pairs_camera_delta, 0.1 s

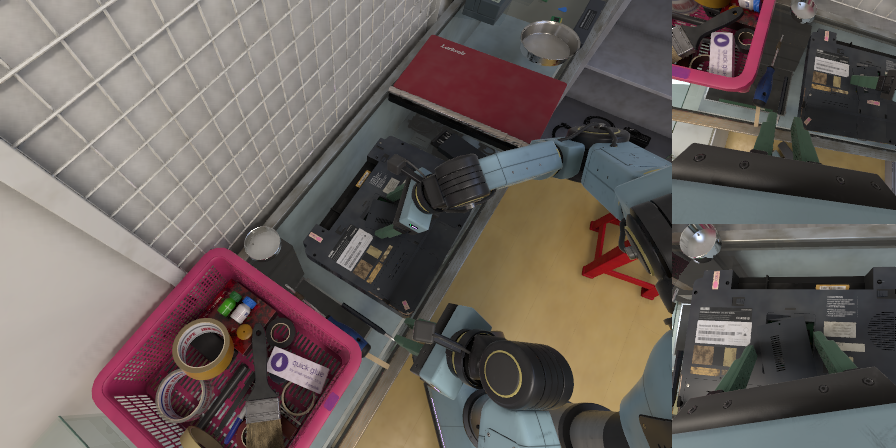R 108 -20 759, -44 23 87, 32 -86 39, 80. L 115 174 582, -43 5 90, 58 -75 32, 22. Camera 734, -5 -43 -90

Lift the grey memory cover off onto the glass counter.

R: position x=+0 y=+1 z=+2 rotation rx=-0.1 ry=+0.5 rz=-0.2 grip=-15 | L: position x=+0 y=+0 z=+0
